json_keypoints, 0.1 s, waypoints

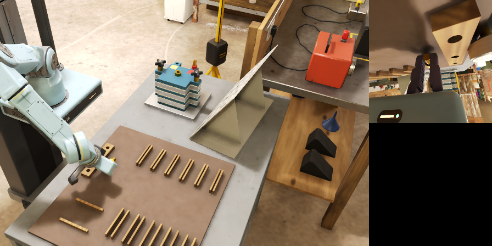R 479 -219 32, 7 49 -87, -99 14 0, 10. Base. Camera 1027 -869 962, -28 69 -66, 91 40 4
{"arm": {"points": [470.3, -278.3, 135.6, 494.1, -221.2, 31.6, 464.0, -216.9, 31.5]}, "base": [0.0, 0.0, 0.000]}

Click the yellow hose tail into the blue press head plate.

{"arm": {"points": [469.7, -278.3, 151.9, 488.9, -220.8, 47.8, 469.2, -217.8, 47.8]}, "base": [-0.1, 0.4, 0.000]}
